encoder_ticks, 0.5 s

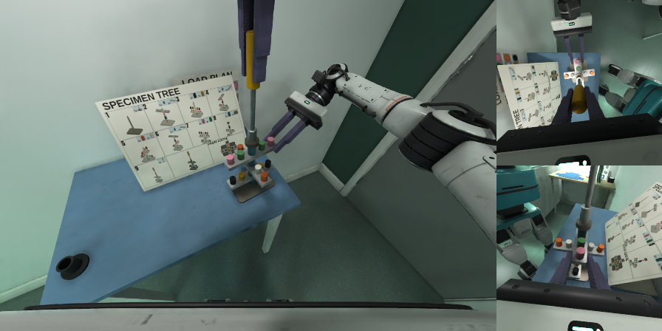R joints 82 18 -82 33 -46 101 -102, 530 -75 957, -43 69 -57, 85 53 0, 36. L joints 127 -3 -102 47 -54 106 -5, 489 -10 1181, 0 0 -100, -84 -55 0, 27. Torso joints 343. Base. Head 0 50. Camera 147 0 1308, 64 0 -76, 0 -100 0
2979,2247,1115,2429,1528,3200,884,36,3492,2008,890,2581,1439,3249,1989,27,343,0,0,2048,2047,2615

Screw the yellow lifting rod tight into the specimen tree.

2979,2249,1115,2431,1529,3200,885,27,3459,2016,970,2584,1366,3274,1295,15,342,0,0,2048,2047,2615
